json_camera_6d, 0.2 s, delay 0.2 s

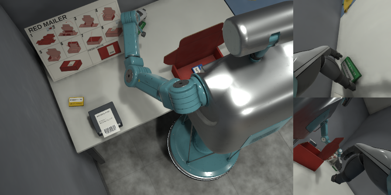R 497 -326 1400, -76 32 57, -64 -17 -75, 68, tips 15 5 124, 21 88 125, 4 88 125. L -44 -379 1525, -18 24 96, -51 81 -30, 96, tips 15 9 124, 21 -103 125, 4 -105 125. Base. Camera 2122, 0 -34 -94
{"right": {"position": [0.497, -0.326, 1.400], "rotation": [0.148, 0.931, -0.334, -0.635, -0.170, -0.754], "gripper": 0.068, "thumb": [0.015, 0.005, 0.124], "index": [0.021, 0.088, 0.125], "middle": [0.004, 0.088, 0.125]}, "left": {"position": [-0.044, -0.379, 1.525], "rotation": [0.842, 0.538, 0.023, -0.509, 0.809, -0.296], "gripper": 0.096, "thumb": [0.015, 0.009, 0.124], "index": [0.021, -0.103, 0.125], "middle": [0.004, -0.105, 0.125]}, "base": [0.000, 0.000, 0.000]}

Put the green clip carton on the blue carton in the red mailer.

{"right": {"position": [0.497, -0.326, 1.400], "rotation": [0.148, 0.931, -0.335, -0.635, -0.170, -0.753], "gripper": 0.068, "thumb": [0.015, 0.004, 0.124], "index": [0.021, 0.088, 0.125], "middle": [0.004, 0.089, 0.125]}, "left": {"position": [-0.044, -0.373, 1.544], "rotation": [0.846, 0.532, 0.026, -0.502, 0.813, -0.295], "gripper": 0.080, "thumb": [0.015, -0.002, 0.124], "index": [0.021, -0.099, 0.126], "middle": [0.004, -0.096, 0.125]}, "base": [0.000, 0.000, 0.000]}
